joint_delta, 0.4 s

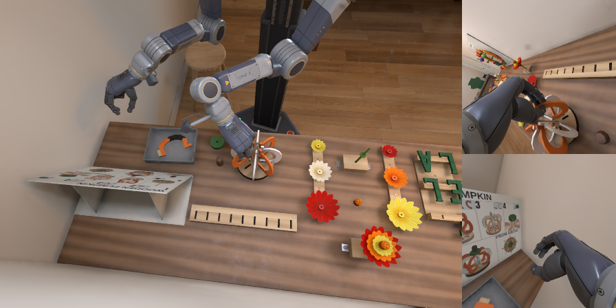R joints 41 7 -30 104 -27 -63 47, 506 -382 241, 33 -13 -93, 57 -76 31, 21, tips 16 29 124, 23 65 126, 7 64 125, -10 40 66, -21 40 59. L joints -41 41 6 58 -45 -106 80, 507 34 197, -13 13 -98, -54 -84 -4, 1, tips 15 -39 124, 24 -54 126, 6 -54 125, -10 -43 56, -22 -42 50. Torso joints 754. Base. Camera 834 150 908, -39 -18 -90, -35 94 -4

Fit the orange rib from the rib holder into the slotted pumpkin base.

R500500500500500500500501t500500500i500500500m500501500r500500500l499500499 L497462504487511540535499t502482493i498510497m499509496r500500500l500500500 B500500500
